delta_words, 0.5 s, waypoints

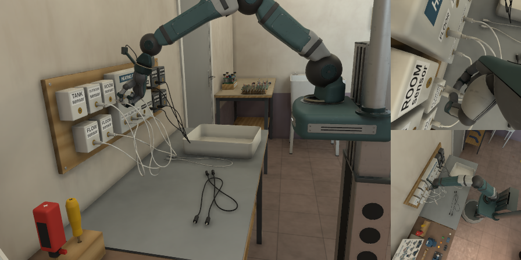R -278 214 1093, -68 59 -44, 22 74 64, 1, tips 18 34 106, 19 56 108, 7 44 63. Base. Camera 566, -2 28 96, 100 5 0

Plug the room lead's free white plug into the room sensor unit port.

R left 8 up 1 away 1 tipaway 1 ccw 2 tipright 1 close 1t500506497i501493497m500500500 B500500500
